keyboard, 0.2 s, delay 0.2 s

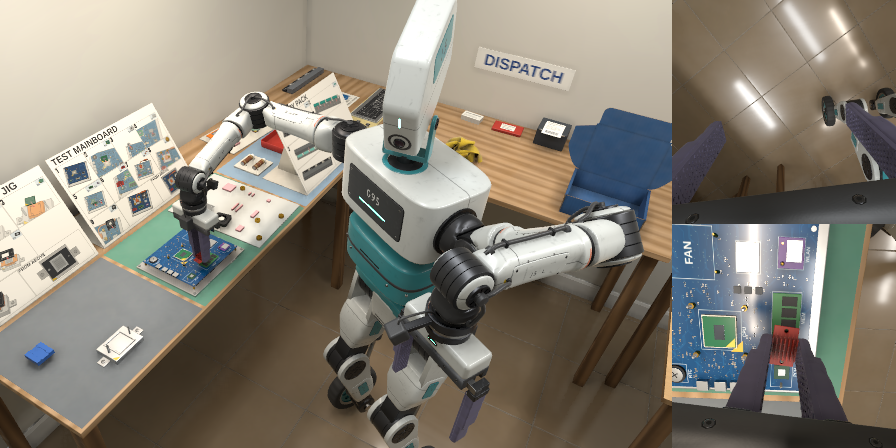R -327 1075 1129, 0 100 0, 82 0 -57, 25. L 181 731 471, 0 100 0, -54 0 84, 128. Base. Camera 1146, 3 64 77, 100 -5 0

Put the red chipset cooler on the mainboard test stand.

R> a3 f11 s4 x7
